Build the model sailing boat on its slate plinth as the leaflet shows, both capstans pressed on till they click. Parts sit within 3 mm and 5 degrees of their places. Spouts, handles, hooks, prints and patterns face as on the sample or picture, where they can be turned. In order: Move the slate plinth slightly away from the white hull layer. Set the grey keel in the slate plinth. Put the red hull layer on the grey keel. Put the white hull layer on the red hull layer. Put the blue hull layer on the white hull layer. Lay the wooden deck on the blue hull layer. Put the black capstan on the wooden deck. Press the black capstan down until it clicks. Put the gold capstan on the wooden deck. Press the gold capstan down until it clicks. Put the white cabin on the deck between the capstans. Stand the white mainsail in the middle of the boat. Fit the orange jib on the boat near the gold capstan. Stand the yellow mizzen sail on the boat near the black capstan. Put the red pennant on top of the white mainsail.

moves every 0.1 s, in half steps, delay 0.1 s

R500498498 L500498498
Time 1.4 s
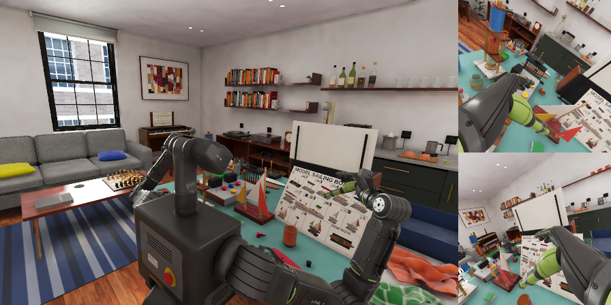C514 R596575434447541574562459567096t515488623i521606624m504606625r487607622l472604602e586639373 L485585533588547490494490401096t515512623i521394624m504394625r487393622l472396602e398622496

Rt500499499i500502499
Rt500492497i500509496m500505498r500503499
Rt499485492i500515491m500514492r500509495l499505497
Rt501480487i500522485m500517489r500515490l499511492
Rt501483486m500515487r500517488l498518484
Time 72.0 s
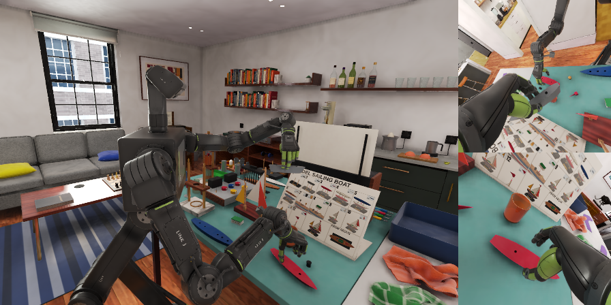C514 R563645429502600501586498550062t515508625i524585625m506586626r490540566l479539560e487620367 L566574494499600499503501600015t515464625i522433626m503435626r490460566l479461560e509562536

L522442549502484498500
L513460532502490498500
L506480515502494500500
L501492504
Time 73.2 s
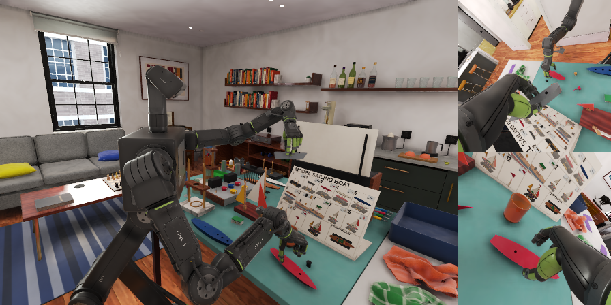C514 R563645429502600501586498550062t515508625i524585625m506586626r490540566l479539560e487620367 L571563504499600500492500600015t515464625i522433626m503435626r490460566l479461560e509551536

hold
hold
R498506500
R498514500502500500500 L498498498
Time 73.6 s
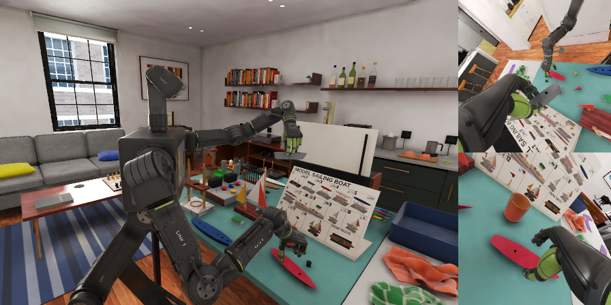C514 R563645429502600501586498550062t515508625i524585625m506586626r490540566l479539560e487620367 L571563503499600500492500600015t515464625i522433626m503435626r490460566l479461560e509551536

R496524501
R496532501
R498528500
R500518500
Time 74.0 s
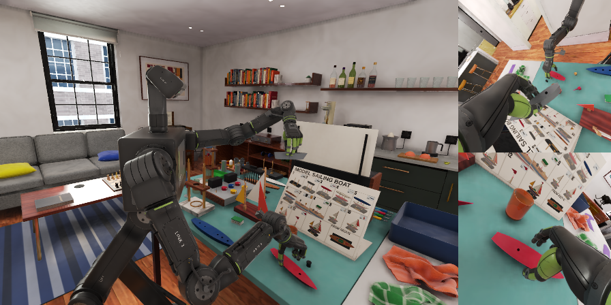C514 R562650429502600502586497550062t515508625i524585625m506586626r490540566l479539560e485621367 L571563503499600500492500600015t515464625i522433626m503435626r490460566l479461560e509551536

R498508500
hold
hold
R498498498
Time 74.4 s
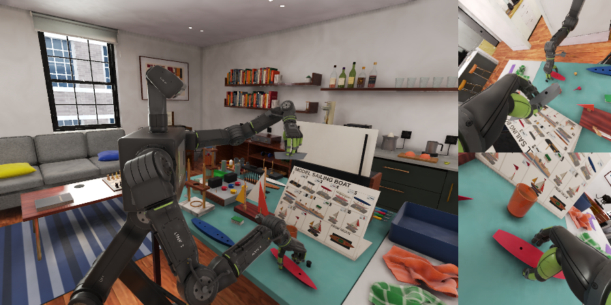C514 R563653430502600502586497550062t515508625i524585625m506586626r490540566l479539560e484621368 L571563503499600500492500600015t515464625i522433626m503435626r490460566l479461560e509551536

Rt500505500i500495500m500495500
hold
Ri500495500m500495500
Rt500504500i500495500m500495500
Rt500504500i500495500m500495500
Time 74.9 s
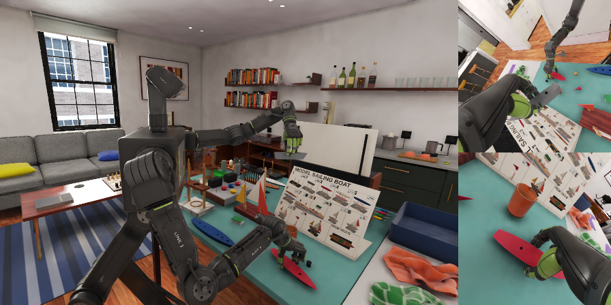C514 R563653430502600502586497550053t515513625i524580625m506580626r490540566l479539560e484621367 L571563503499600500492500600015t515464625i522433626m503435626r490460566l479461560e509551536

Rt500504500i500495500m500494500
Rt500504500i500495500m500494500
Rt500499500i500495500m500494500
Rt500504499i500499499m500499499l500500499
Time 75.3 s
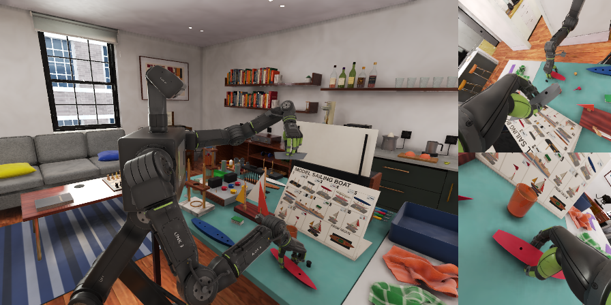C514 R563653430502600502586497550045t515515625i524575626m506575626r490540566l479539560e484621367 L571563503499600500492500600015t515464625i522433626m503435626r490460566l479461560e509551536

Rt500509499i500498500m500498499r500500498l500500498
Rt501513498i500498499r500500497l501500497
Rm500496499
Rt501509499i499494499m500493498r500500497l501501497
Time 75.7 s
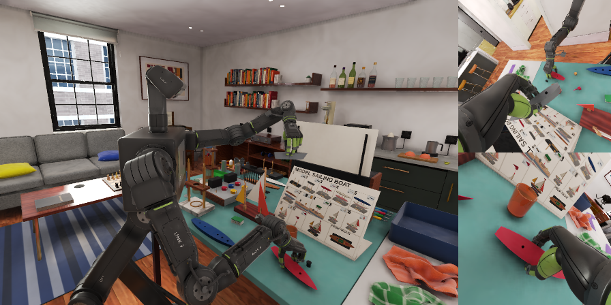C514 R563653429502600502586497550038t515521624i524573625m506574625r490540564l479539558e484621367 L571563503499600500492500600015t515464625i522433626m503435626r490460566l479461560e509551536

Rt500505500i499494500m500493499r500500497
Rt499503500m500494499l500500498
R498496500t499505499i500496499m500495499r500500497l500500498
R498486498t499506499i500496499m500495499l500500498
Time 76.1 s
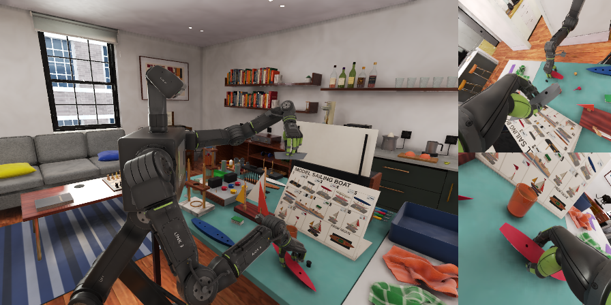C514 R563653429502600502586497550028t516525624i523568625m506568624r490540561l479540555e484621367 L571563503499600500492500600015t515464625i522433626m503435626r490460566l479461560e509551536

R498472500t500507499r500501497l500501498
R498452500l500501498
R495432505500498500500i500497500l500501498
R488424516500494500500r499501498
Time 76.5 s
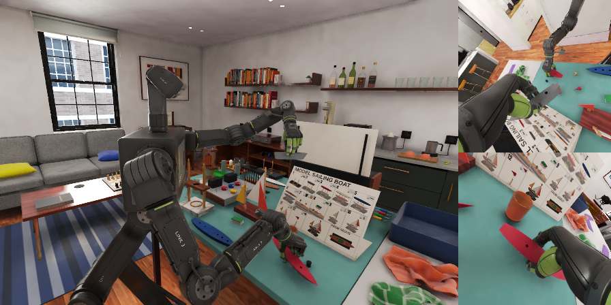C514 R562646430502600502586497550026t515526624i523567624m506567625r490541558l479541552e485620367 L571563503499600500492500600015t515464625i522433626m503435626r490460566l479461560e509551536

R482426529498490502500i500496500m500495499l500501499
R478426538498488502500
R476428540500488500500r500502499
R476428540500486500500
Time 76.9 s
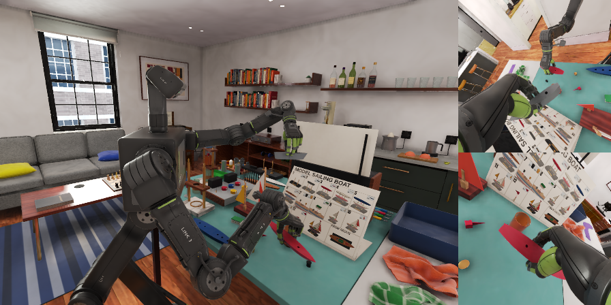C514 R559630436502600501582498557026t515526624i524567625m506567625r490541556l478542551e492617370 L571563503499600500492500600015t515464625i522433626m503435626r490460566l479461560e509551536

R478430540498486502500
R478430540498488502500
R476430540500488502500e543466528
R475432536500488502500e545458517
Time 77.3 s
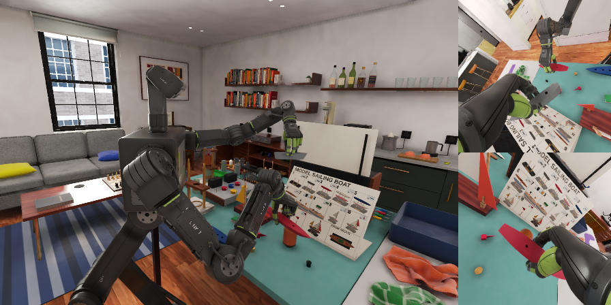C514 R554615445501600501576499565026t515526624i524567625m506566625r490543556l478542551e500612377 L571563503499600500492500600015t515464625i522433626m503435626r490460566l479461560e509551536

R479436532500488500500e546454511
R484452525500490500500e535460507
R490470516e523472503
R495486505500498502500
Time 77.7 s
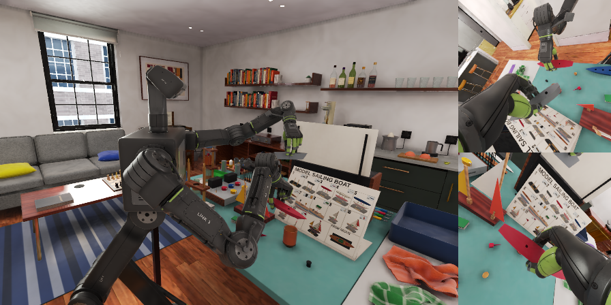C514 R550603452500600500571500570026t515526624i524567625m506566625r490543556l478542551e509603379 L571563504499600500492500600015t515464625i522433626m503435626r490460566l479461560e509551536

hold
R498496498
hold
hold
B498502500
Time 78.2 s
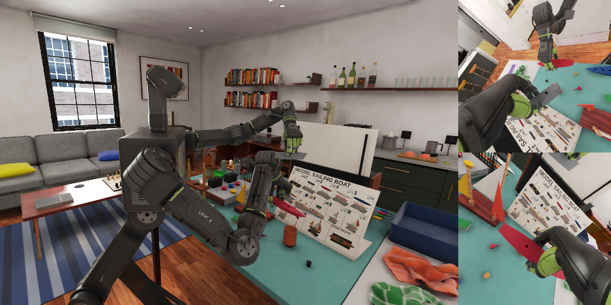C514 R550603452500600500571500571026t515526624i524567625m506566625r490543556l478542551e511601380 L571563503499600500492500600015t515464625i522433626m503435626r490460566l479461560e509551536

B495504500
B491507500
B486511500
B482514500
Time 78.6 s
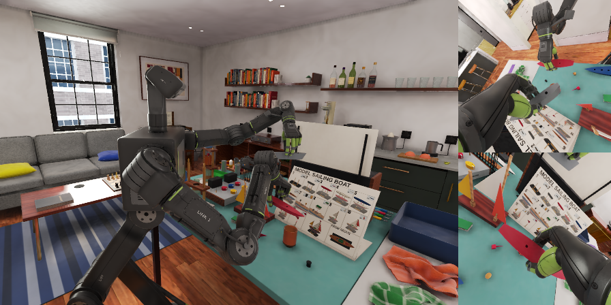C514 R548603454499600500571500571026t515526624i524567625m506566625r490543556l478542551e509601381 L570563505499600500492500600015t515464625i522433626m503435626r490460566l479461560e507551537

B479517500
Rt502507499i499495499m500497499 B476519500
B472522500
B469524500
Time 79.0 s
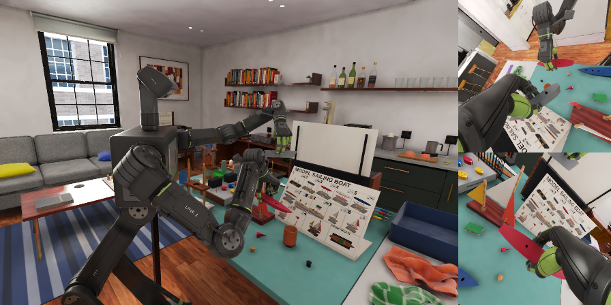C514 R538603460500600500571500571026t515526624i524567625m506566625r490543556l478542551e499601387 L560563511499600500492500600015t515464625i522433626m503435626r490460566l479461560e498551544

B466527500
B462530500
B460532501
B457534501
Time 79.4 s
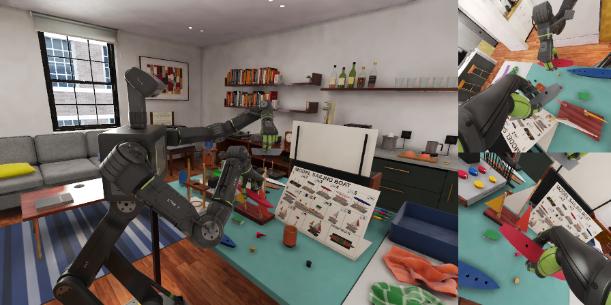C514 R523603470499600500571500571026t516526624i523567625m506566625r490543556l478542551e484601398 L544563521499600500492500600015t515464625i522433626m503435626r490460566l479461560e482551554

B455536500
B451538500
B450539500
B448541500
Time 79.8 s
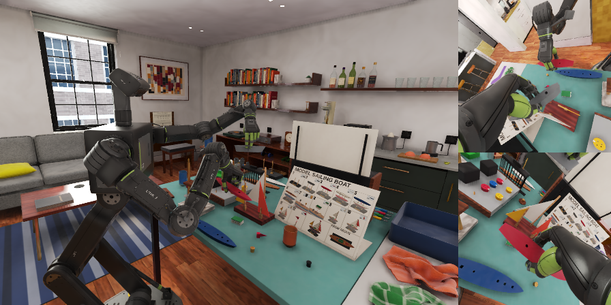C514 R502603485499600500571500571026t516526624i523567625m506566625r490543556l478542551e463601412 L523563536499600500492500600015t515464625i522433626m503435626r490460566l479461560e461551568

B447542500
Rt500506499 B445544501
B443545501
B442546500
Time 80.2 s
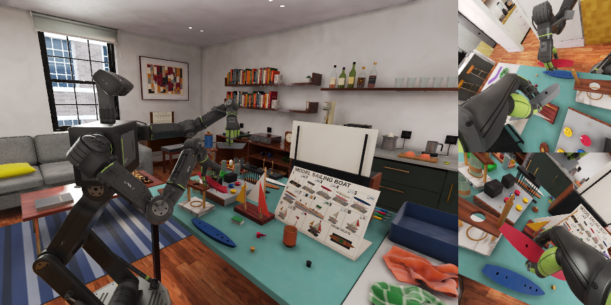C514 R477603501500600500570500571026t516526624i523567625m506566625r490543556l478542551e438601428 L499563552499600500492500600015t515464625i522433626m503435626r490460566l479461560e436551585

B442546500
B442546500
B441546500
B441546500
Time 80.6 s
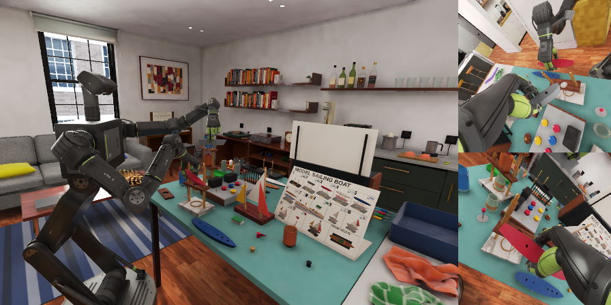C514 R450602520500600500570500571026t515526624i523567625m506566625r490543556l478542551e411601447 L471563571499600500492500600015t515464625i522433626m503435626r490460566l479461560e409551603

B442546500
B443546500
B444545500
B443544501
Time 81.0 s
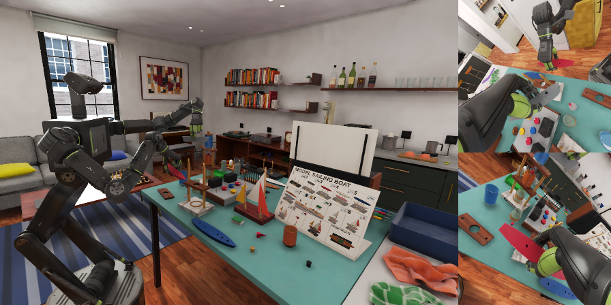C514 R423602537500600500570500571026t515526624i523567625m506566625r490543556l478542551e384601464 L444563589499600500492500600015t515464625i522433626m503435626r490460566l479461560e382551621

B445543501
B448542500
B449541500
B451539500
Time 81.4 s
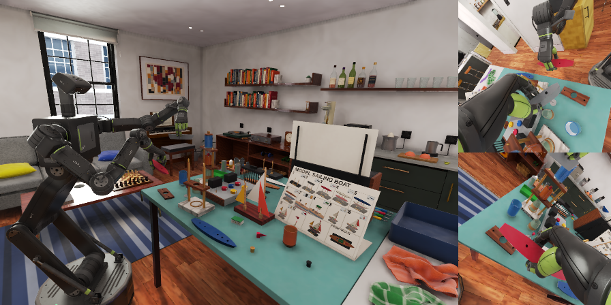C514 R397602555500600500570500571026t515526624i523567625m506566625r490543556l478542551e359601482 L419563606499600500492500600015t515464625i522433626m503435626r490460566l479461560e357551638

B453537500
B454537498
B457534500
B460531502
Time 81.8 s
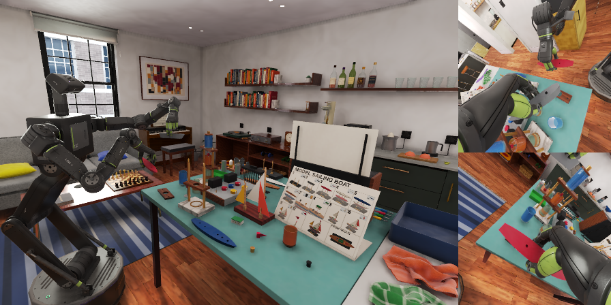C514 R379604566498600501571500571026t515526624i523567625m506566625r490543556l478542551e337601497 L400564616498600501492498600015t515464625i522433626m503435626r490460566l479461560e334552655

L490502504 B464528501
B468525500
B472522499
B475519500
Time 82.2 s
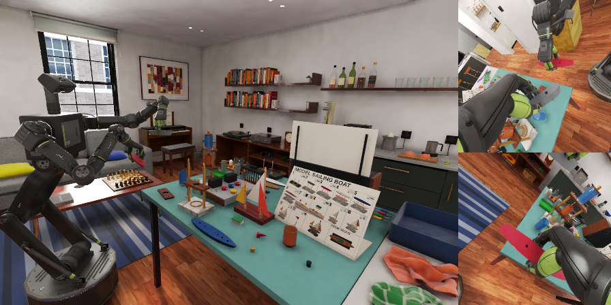C514 R358602581500600500570500571026t515526624i523567625m506566625r490543556l478542551e320601509 L379562632499600500491500600015t515464625i522433626m503435626r490460566l479461560e315552667

L490502504 B478517500
B480516503
B483514503
B488510501
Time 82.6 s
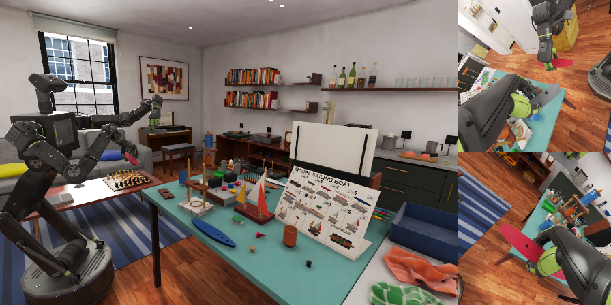C514 R347601583500600501571499571026t515526624i523567625m506566625r490543556l478542551e310601517 L367561634500600501492499600015t515464625i522433626m503435626r490460566l479461560e305552674

L515514516 B493507499
L507504493
L493494483 B500502496
B503503497
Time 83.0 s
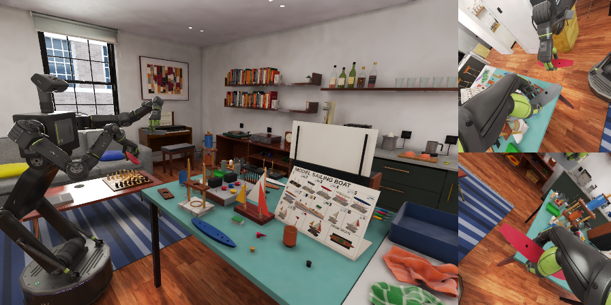C514 R345603592499600500570501572026t515526624i523567625m506566625r490543556l478542551e307601521 L366564643498600500491500600015t515464625i522433626m503435626r490460566l479461560e301552677

B506507498
B510512499
L498506512 B514516500
B517518500
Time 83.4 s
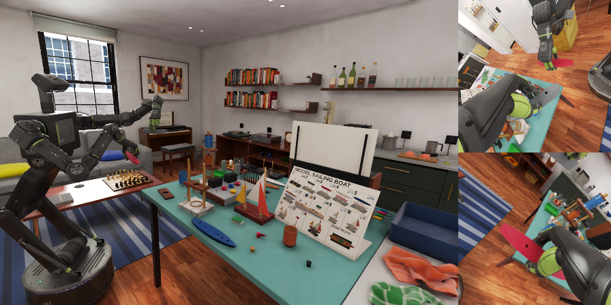C514 R347602592500600501570500571026t515526624i523567625m506566625r490543556l478542551e309601523 L368562643499600501491499600015t515464625i522433626m503435626r490460566l479461560e304552680

B520521500
B523524500
B527526500
B530529500
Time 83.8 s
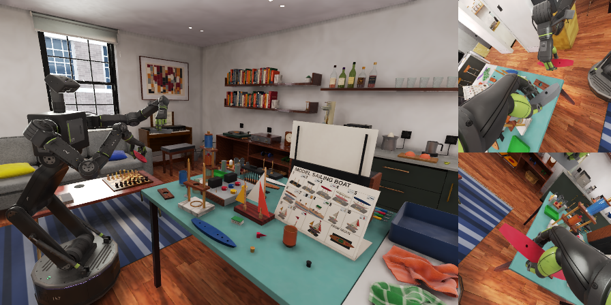C514 R355602602500600501570500571026t515526624i523567625m506566625r490543556l478542551e317601533 L376563653499600501491499600015t515464625i522433626m503435626r490460566l479461560e311552690

B532532501
L492502499 B535535501
B538537501
B541539502
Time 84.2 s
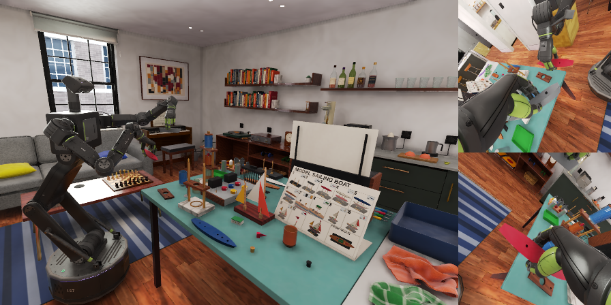C514 R367602618500600501570500571026t515526624i523567625m506566625r490543556l478542551e329601547 L389563669499600501491499600015t515464625i522433626m503435626r490460566l479461560e324553705

L491502497498500500500 B543541502
B545542502
B547545502
B549547502
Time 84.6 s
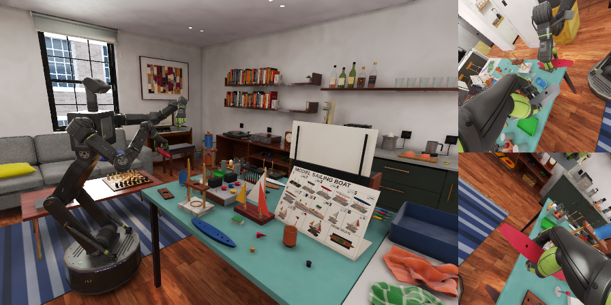C514 R384602637500600501570500571026t515526624i523567625m506566625r490543556l478542551e345602566 L405563688499600500491500600015t515464625i522433626m503435626r490460566l479461560e340553725

B549548502
B550549502
B552551501
B552551501
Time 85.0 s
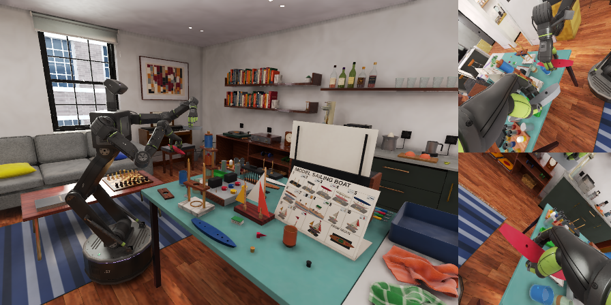C514 R403602661500600501570500572026t515526624i523567625m506566625r490543556l478542551e365602590 L424563712499600500491500600015t515464625i522433626m503435626r490460566l479461560e359553748

B552552501
B553553501
B553552501
B553552501
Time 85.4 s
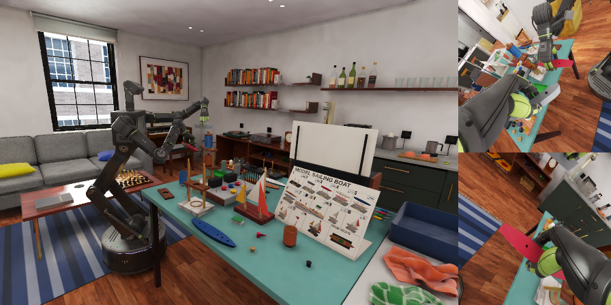C514 R424602686500600501570500572026t515526624i523567625m506566625r490543556l478542551e386602614 L445563737499600500490500600015t515464625i522433626m503435626r490460566l479461560e380553773

B553553501
B552552501
B552552501
B551550500
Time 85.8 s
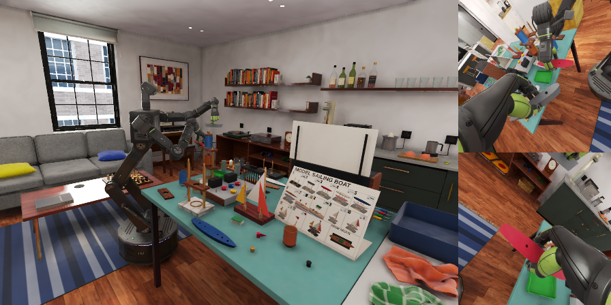C514 R445602711500600501569500572026t515526624i523567625m506566625r490543556l478542551e407602640 L465563763499600500490500599015t515464625i522433626m503435626r490460566l479461560e400553798

B549548500
B548547501
L491500497 B546546501
B544544501
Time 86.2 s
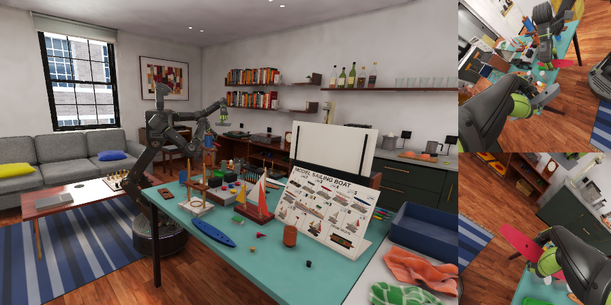C514 R465602735500600501569500572026t515525624i523567625m506566625r490543556l478542551e427602663 L485563786499600500490500599015t515464625i522433626m503435626r490460566l479461560e420553822

B543543501
B541541501
B538538501
B536536501
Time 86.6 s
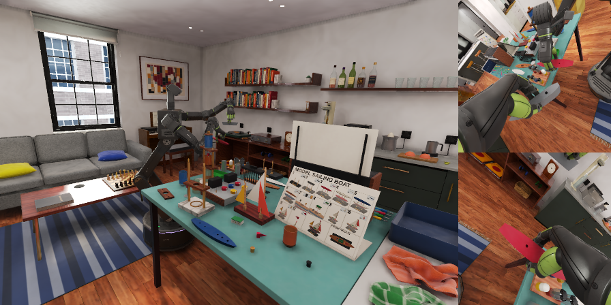C514 R481602756500600501569500572026t515526624i523567625m506566625r490543556l478542551e444602684 L501563807499600500490500599015t515464625i522433626m503435626r490460566l479461560e436553843

B533533500
B531530500
B527527500
B524524501
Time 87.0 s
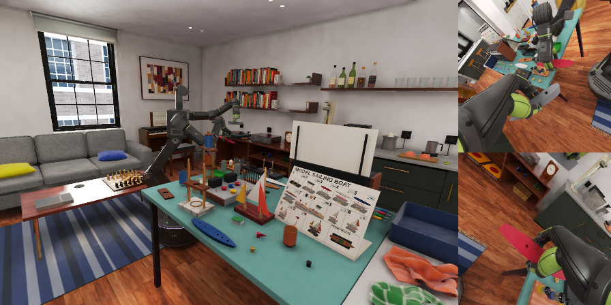C514 R495602772500600501569500573026t515526624i523567625m506566625r490543556l478542551e457602700 L515563824499600500489500599015t515464625i522433626m503435626r490460566l479461560e449553859

B522521500
B518518500
B515515500
B512512501
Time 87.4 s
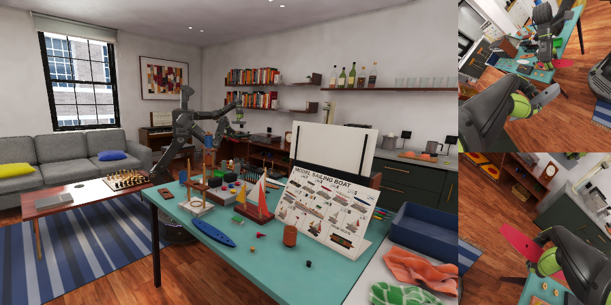C514 R503602782500600501569500573026t515526624i523567625m506566625r490543556l478542551e466602711 L523563834499600500489500599015t515464625i522433626m503435626r490460566l479461560e458553869

B509508500
B505505500
hold
hold
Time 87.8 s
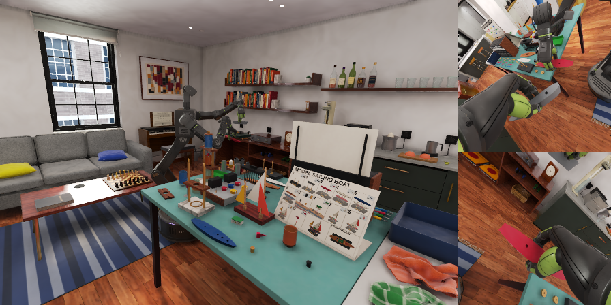C514 R507602787499600501569500573026t515525624i523567625m506566625r490543556l478542551e469602715 L527563839499600500489500599015t515464625i522433626m503435626r490460566l479461560e461553874

R496500501
B501501497
B503502490
B506503481
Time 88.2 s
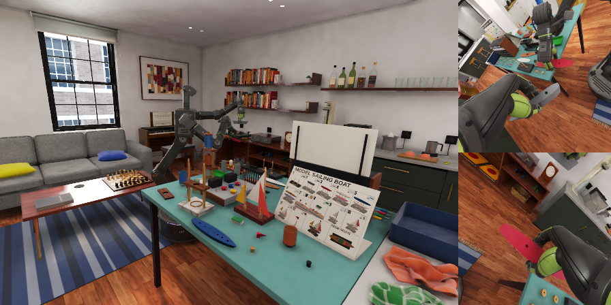C514 R506602786500600501569500572026t515525624i523567625m506566625r490543556l478542551e469602715 L526563838499600500489500599015t515464625i522433626m503435626r490460566l479461560e461553874

B509503472
B511504464
B513506456
B516507448
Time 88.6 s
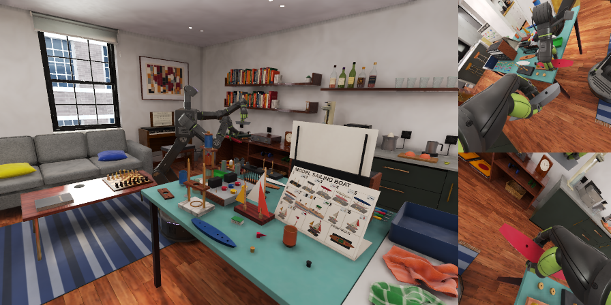C514 R511602779500600501574500567026t515525624i523567625m506566625r490543556l478542551e468601711 L535563829499600500497500600015t515464625i522433626m503435626r490460566l479461560e473553869

R495500505 B518507441
B520507436
B521508431
B522509426
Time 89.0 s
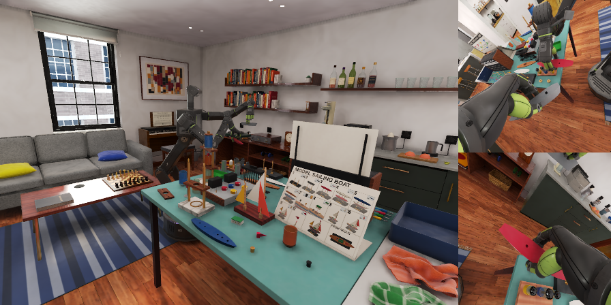C514 R517602762500600501585500553026t515525624i523567625m506566625r490543556l478542551e463602702 L549563807499600500515500599015t515464625i522433626m503435626r490460566l479461560e495553857

B523509423
B525509419
B525509418
B525510418
